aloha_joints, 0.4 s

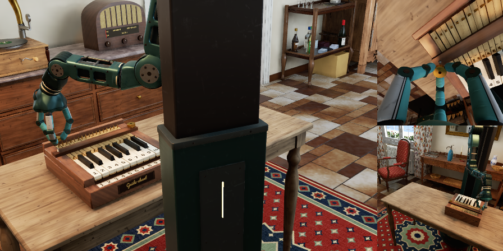R joints -57 6 92 -8 -59 -167, 312 332 146, -1 0 -100, -70 -71 1, 23, tips 0 -20 153, 17 10 153, -17 10 153. Torso joints 835. Base. Camera -926 365 680, 86 -33 -40, -37 -93 -3
[-0.990, 0.111, 1.605, -0.136, -1.037, -2.912, 0.15, 0.000, -0.020, 0.153, 0.017, 0.010, 0.153, -0.017, 0.010, 0.153, 0.835, 0.000, 0.000, 0.000]

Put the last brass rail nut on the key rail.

[-0.990, 0.110, 1.586, -0.140, -1.017, -2.909, 0.05, 0.000, -0.016, 0.151, 0.012, 0.005, 0.150, -0.010, 0.006, 0.150, 0.835, 0.000, 0.000, 0.000]
